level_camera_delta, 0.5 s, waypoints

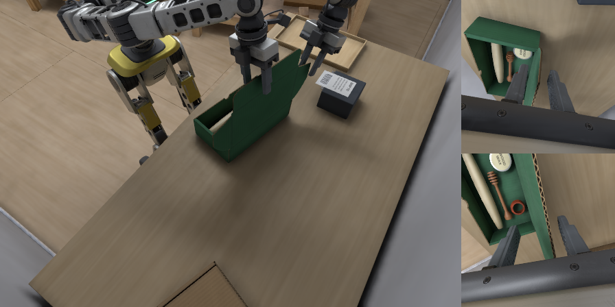R 64 540 553, 14 98 -15, 67 -21 -71, 56. L 225 616 694, -28 92 -27, 69 0 -73, 30. Base. Camera 1696, 0 84 54, 100 0 0

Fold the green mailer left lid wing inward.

R500499500500500500460 L500500500500499500470
